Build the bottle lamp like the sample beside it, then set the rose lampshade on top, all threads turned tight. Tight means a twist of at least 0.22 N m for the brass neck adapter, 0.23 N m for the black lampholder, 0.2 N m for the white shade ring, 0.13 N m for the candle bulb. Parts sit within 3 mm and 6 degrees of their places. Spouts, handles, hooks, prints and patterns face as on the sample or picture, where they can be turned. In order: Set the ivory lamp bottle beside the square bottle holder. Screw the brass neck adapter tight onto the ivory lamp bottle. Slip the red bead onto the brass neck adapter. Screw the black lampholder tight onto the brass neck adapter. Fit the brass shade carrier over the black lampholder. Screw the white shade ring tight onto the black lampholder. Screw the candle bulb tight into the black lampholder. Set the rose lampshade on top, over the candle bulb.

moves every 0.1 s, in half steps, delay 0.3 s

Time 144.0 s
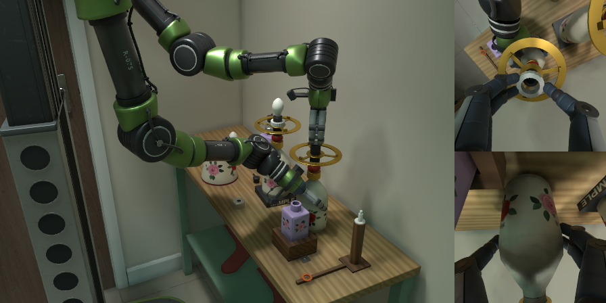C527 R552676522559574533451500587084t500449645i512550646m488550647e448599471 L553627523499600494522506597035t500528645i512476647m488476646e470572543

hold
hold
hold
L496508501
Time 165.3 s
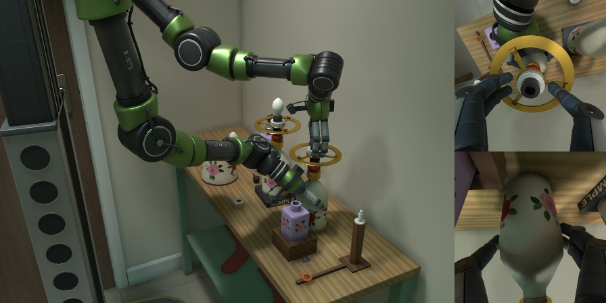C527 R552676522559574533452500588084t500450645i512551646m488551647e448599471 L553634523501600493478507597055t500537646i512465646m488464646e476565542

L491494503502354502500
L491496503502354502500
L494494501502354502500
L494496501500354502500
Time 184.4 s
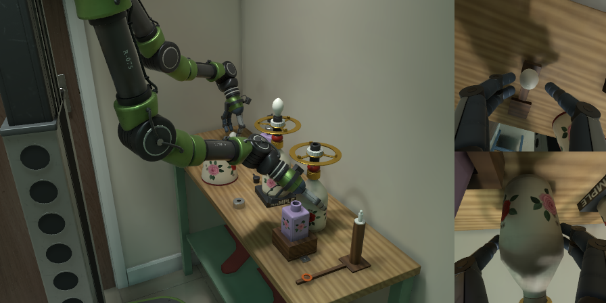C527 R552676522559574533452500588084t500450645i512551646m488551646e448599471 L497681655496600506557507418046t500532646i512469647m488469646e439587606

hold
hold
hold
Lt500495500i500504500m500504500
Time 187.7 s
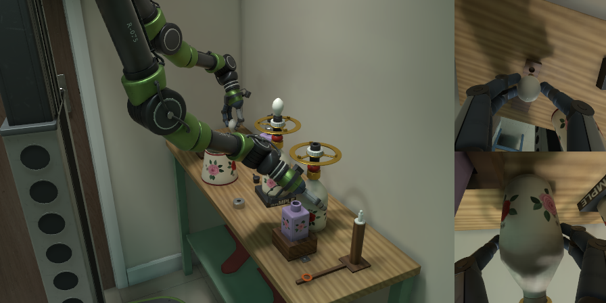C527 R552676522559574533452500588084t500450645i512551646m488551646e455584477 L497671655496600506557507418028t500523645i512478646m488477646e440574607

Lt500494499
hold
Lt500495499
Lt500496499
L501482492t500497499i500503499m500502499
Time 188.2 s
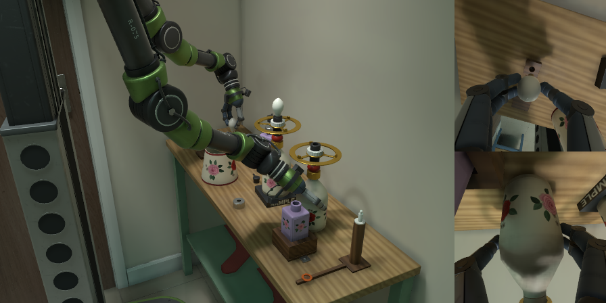C527 R552676522559574533452500588084t500450645i512551646m488551646e455584477 L497671655496600506557507418028t500522645i512478646m488477646e440573607

L507458483500498500500i500502500m500502500
L515430466500496500500t500498500
L527406445502494500500
L536392425502494500500t500497499i500503499
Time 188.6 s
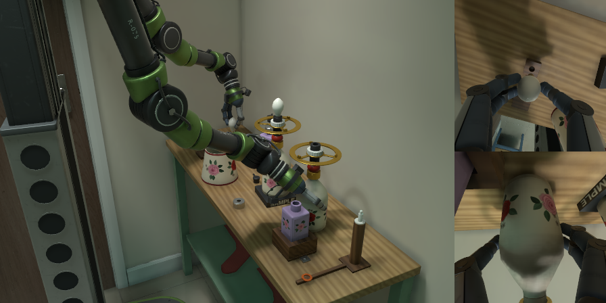C527 R552676523559574533452500588084t500450645i512551646m488551646e455584477 L497669655496600506557507418028t500523645i512478646m488477646e439574606

L542388411502492500500t500497499i500502499
L547388404502492500500t500498499m500501499
L552392401502492500500t500499500i500501500m500501500
L554396399502492500500
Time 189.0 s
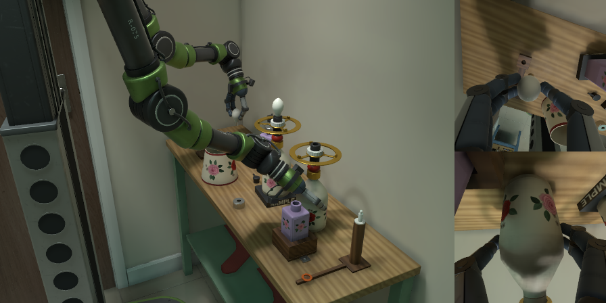C527 R552676522559574533452500588084t500450645i512551646m488551646e455584477 L502654645495600507559508420028t500523646i512477646m488477646e434580595

L557400398500492500500t500497499i500503499m500503499
L561402396500490498500t500496499m500503499
L563408394500490498500i500503499
L565412393500490498500
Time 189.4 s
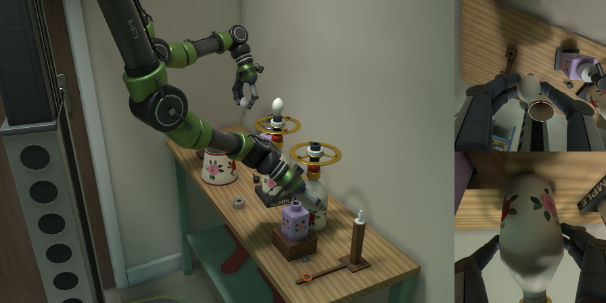C527 R552676522559574533452500588084t500450645i512551646m488551646e455584477 L511637630495600508563510423029t500523646i512477647m488477646e433582587

L570416391500492498500
L572422390500492498500
L575428386500490498500
L575434384500490498500
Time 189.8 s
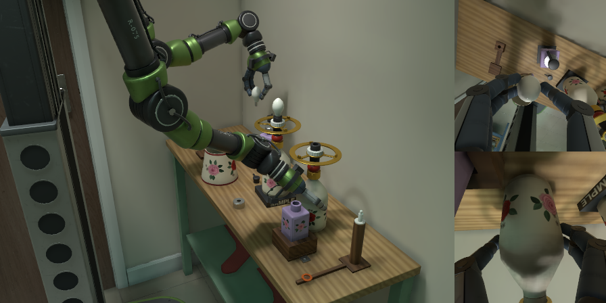C527 R552676522559574533452500588084t500450645i512551646m488551646e455584477 L521623613495600509567510426028t500523646i512478646m488477646e436582583

L575438382500490498500
L576444378498490498500
L574450374498490500500
L571458371498490498500
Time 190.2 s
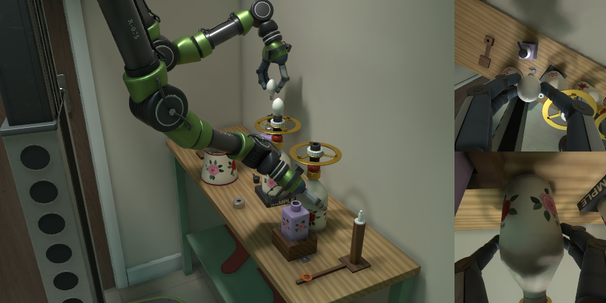C527 R552676522559574533452500588084t500450645i512551646m488551646e455584477 L533613596495599509571510430028t500523646i512478646m488477646e443580580

L565464367498490500500
L558474361498488498500
L551480358498488500500
L541490355498488500500
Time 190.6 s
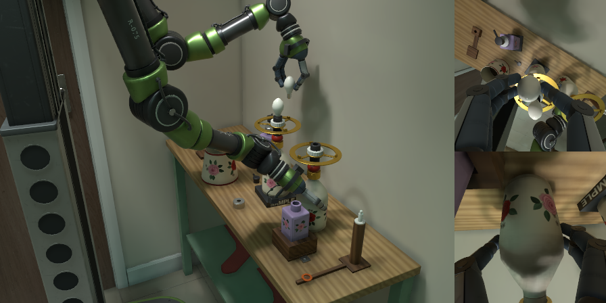C527 R552676522559574533452500588084t500450645i512551646m488551646e455584477 L546605573495600508575509435028t500523646i512478646m488477646e452576574

L531498351498490500500
L521506351496490499500
L513512352496490499500
Ri500476497m500476498 L505520363496488499500
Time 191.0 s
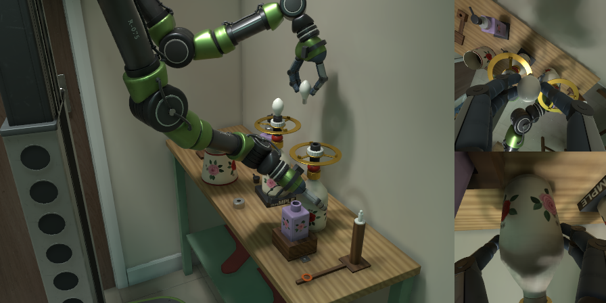C527 R552676522559574533452500588084t500450645i512551646m488551646e455584477 L552604550494600507579509439028t500523646i512478646m488477646e459573566

L501528379498490500500
L499534405498492500500
L498538437498494500500
L496534463
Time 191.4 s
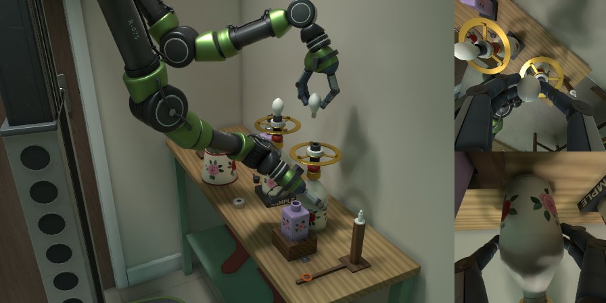C527 R552676522559574533452500588084t500450645i512551646m488551646e455584477 L554607531493600505582508444028t500523646i512478646m488477646e461570557

L497522483
hold
hold
Rt500529497i500477498
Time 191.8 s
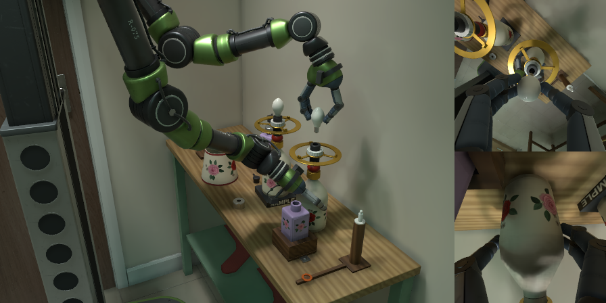C527 R552676522559574533452500588084t500450645i512551646m488551646e455584477 L554612523493600504584508446028t500523646i512478646m488477646e461570554

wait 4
L498500502
hold
hold
L496508501
L495518503
L495526503500500498500
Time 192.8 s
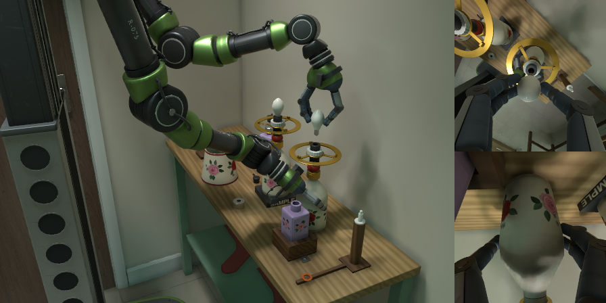C527 R552676522559574533452500588084t500450645i512551646m488551646e455584477 L554613523493600504584508446028t500523646i512478646m488477646e460570554

L495530503
L496530501498500498500
L496530499
L498530500
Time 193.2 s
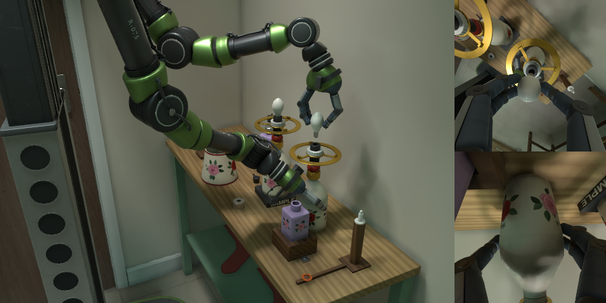C527 R552676522559574533452500588084t500450645i512551646m488551646e455584477 L553616523494600504584508446028t500523646i512478646m488477646e459571555

L498528500
hold
hold
hold
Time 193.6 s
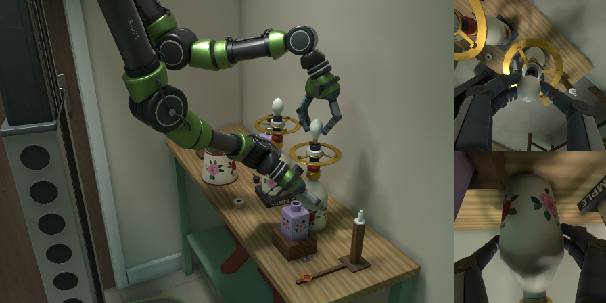C527 R552676522559574533452500588084t500450645i512551646m488551646e455584477 L553622523494600503584507446028t500523646i512478646m488477646e459571555

L496502501
hold
hold
L495502503502544500500
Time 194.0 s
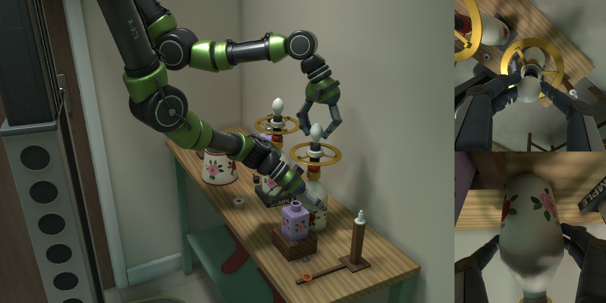C527 R552676522559574533452500588084t500450645i512551646m488551646e455584477 L553623523494600503584506446028t500523646i512478646m488477646e459571555

L496502501502586500500
L496502501502622500500
L498500500500638500500
L498500500498644500500
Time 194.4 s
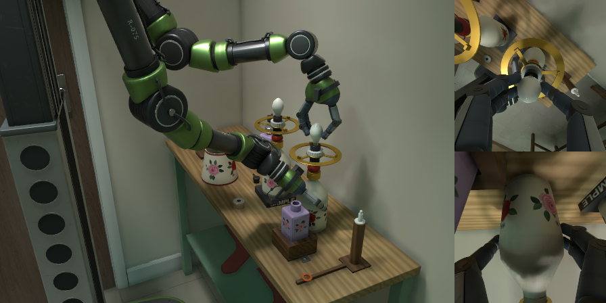C527 R552676522560573532452500588084t500450645i512551645m488551646e455584477 L553623523495600506568508427028t500523646i512479646m488477646e460571555

L496498497498646500500i500501500
L494498497498646502500
L494498497498644502500
L494498499498644502500t500497499
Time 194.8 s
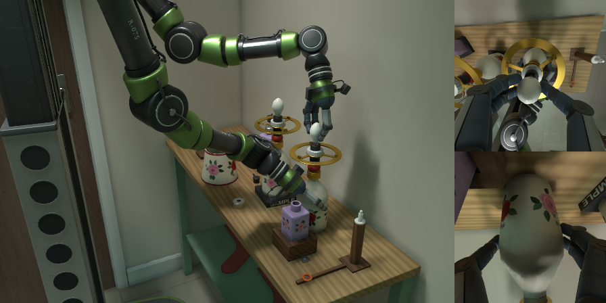C527 R552676522560573532452501588084t500450645i512551645m488551646e455584477 L553623523500600508508508401028t500523646i512479646m488477646e467565556

L494498499498644502500i500500501
L494498501500646502500m500501500
L492496501500646502500i500501500
L492496501500646502500
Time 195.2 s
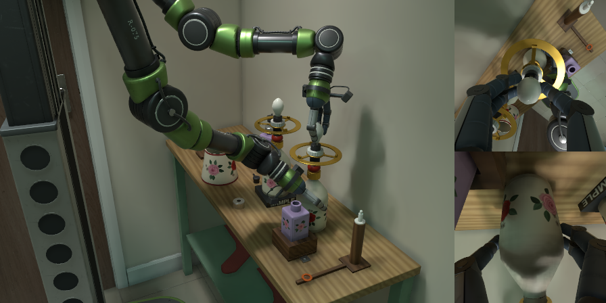C527 R552676522560574532452500588084t500450645i512551645m488551646e455584477 L553623523506600506436509423028t500523645i512479646m488477646e478555553

L492496501500644502500
L492496501502644502500t500498500
Rt500528498m500477499 L491496503502644502500i500500499
L491496503502644500500
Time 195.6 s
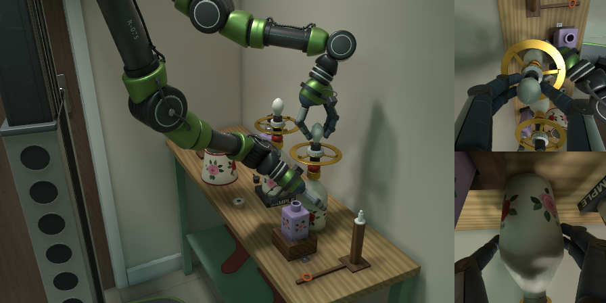C527 R552676522559574533452500588084t500450645i512551645m488551646e455584477 L553624523509600500401509491028t500523645i512479647m488477646e485543547

L493496503502644500500i500499500m500501500
L493496503502644500500
L495496503502644500500
Rt500529497 L495498505502644500500
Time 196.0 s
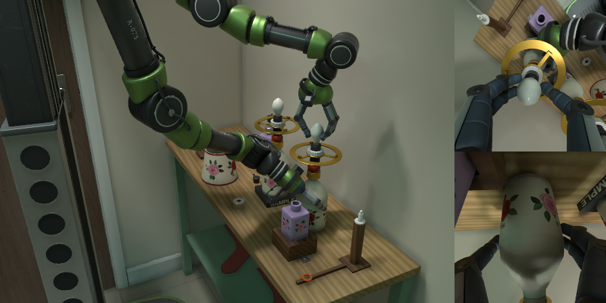C527 R552676522559574533452500588084t500450645i512551645m488551646e455584477 L553624523506600493430509571028t500523646i512478646m488477646e484544543

L497498506502644498500
L497498506504644499500
L497498504502644498500t500498499
L497498504502644498500m500501500
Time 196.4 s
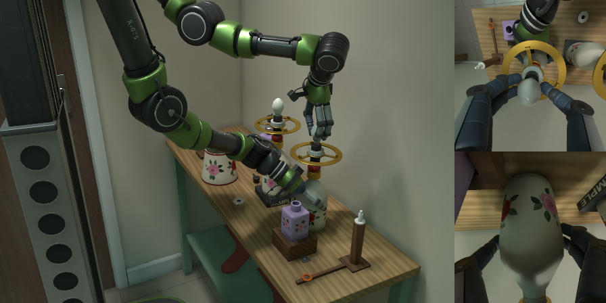C527 R552676522559574533452499588084t500450645i512551645m488551646e455584477 L552624523501600491490509599029t500523646i512478646m488477646e474555543

L500498502502642498500
L500498502502642498500t500497499i500501500
L500498502500642498500t500495499i500502500m500503499
L500498502500644498500
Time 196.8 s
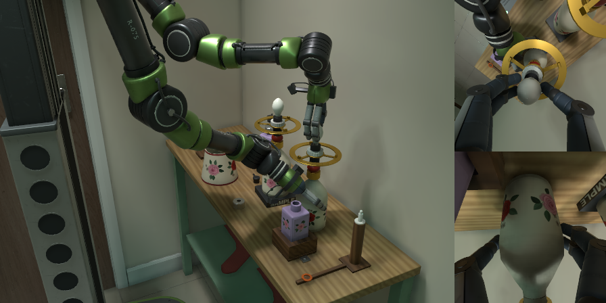C527 R552676522559573533452499588084t500450645i512551645m488551646e455584477 L552624523494600494570509571029t500524645i512478646m488477646e464565546

L502498500501636496500
L502496500501600496500
L502496500501558496500t500497500m500502500
Lt500498500i500499500m500501500
